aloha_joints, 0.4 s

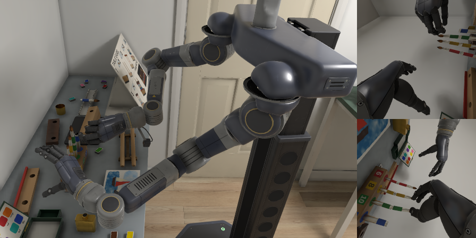R joints 40 62 -118 108 -32 -65 27, 541 -84 169, 87 -40 -29, 44 89 11, 19, tips 15 30 124, 23 63 125, 6 64 125, -10 41 64, -22 40 57. L joints -40 39 81 76 62 -79 -135, 631 103 179, 88 -32 -34, -3 69 -72, 96, tips 15 12 123, 21 -106 124, 4 -106 125, -13 -107 122, -28 -104 102. Torso joints 606. Base. Camera 410 777 788, -17 -82 -54, -98 16 7
[-0.694, 0.680, 1.416, 1.332, 1.080, -1.374, -2.355, 1.00, 0.015, 0.012, 0.123, 0.021, -0.106, 0.124, 0.004, -0.106, 0.125, -0.013, -0.107, 0.122, -0.028, -0.104, 0.102, 0.703, 1.087, -2.053, 1.890, -0.556, -1.140, 0.468, 0.19, 0.015, 0.030, 0.124, 0.023, 0.063, 0.125, 0.006, 0.064, 0.125, -0.010, 0.041, 0.064, -0.022, 0.040, 0.057, 0.606, 0.000, 0.000, 0.000]

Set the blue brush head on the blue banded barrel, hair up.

[-0.693, 0.680, 1.415, 1.331, 1.079, -1.373, -2.355, 1.00, 0.015, 0.012, 0.123, 0.021, -0.106, 0.124, 0.004, -0.106, 0.125, -0.013, -0.107, 0.122, -0.028, -0.104, 0.102, 0.943, 0.989, -2.020, 1.999, -0.599, -1.296, 0.633, 0.20, 0.015, 0.030, 0.124, 0.023, 0.063, 0.125, 0.006, 0.065, 0.125, -0.010, 0.040, 0.066, -0.021, 0.040, 0.059, 0.605, 0.000, 0.000, 0.000]
